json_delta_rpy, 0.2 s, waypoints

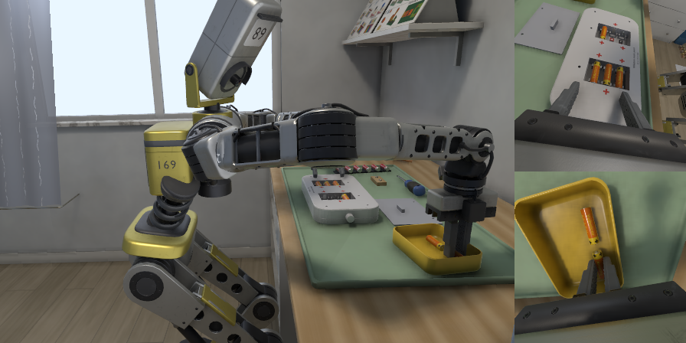R 521 -336 30, 0 0 -100, 99 13 0, 13. L 367 112 63, 0 -76 -65, -100 0 0, 70. Base. Camera 136 -999 383, 1 96 -27, 100 -2 -2

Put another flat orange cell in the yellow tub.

{"right": {"position": {"x": 1.1, "y": 0.2, "z": -3.2}, "grip": 0.25}, "left": {"position": {"x": -0.7, "y": 0.3, "z": -8.8}, "rotation": {"roll": 1.0, "pitch": -0.1, "yaw": -0.1}}, "base": {"forward": -0.2, "left": 0.0, "turn_left": 0.0}}
